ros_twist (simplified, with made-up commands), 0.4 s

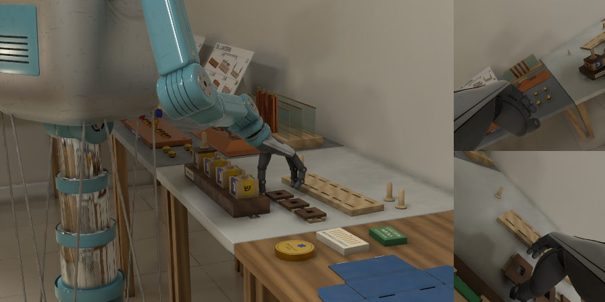R 316 -354 36, 0 0 -100, 87 -49 0, 71, tips 15 3 125, 21 89 126, 4 90 125. L 338 285 217, 0 -15 -99, -94 34 -5, 12, tips 15 -33 124, 21 -60 126, 4 -61 125. Base. Camera -1142 -1380 553, 75 61 -23, 63 -78 -3

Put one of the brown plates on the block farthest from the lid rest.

right_twist: {linear: {x: 0.005, y: -0.001, z: -0.041}, angular: {x: 0.00, y: 0.00, z: 0.00}}
right_gripper: {position: 0.064}
right_thumb: {thumb_x: 0.000, thumb_y: 0.006, thumb_z: 0.000}
right_index: {index_x: 0.000, index_y: -0.007, index_z: 0.000}
right_middle: {middle_x: 0.000, middle_y: -0.012, middle_z: 0.001}
left_twist: {linear: {x: 0.000, y: 0.000, z: 0.000}, angular: {x: 0.00, y: 0.00, z: 0.00}}
left_gripper: {position: 0.012}
left_thumb: {thumb_x: 0.000, thumb_y: 0.000, thumb_z: 0.000}
left_index: {index_x: 0.000, index_y: 0.000, index_z: 0.000}
left_middle: {middle_x: 0.000, middle_y: 0.000, middle_z: 0.000}
cmd_vel: {linear: {x: 0.000, y: 0.000}, angular: {z: 0.000}}
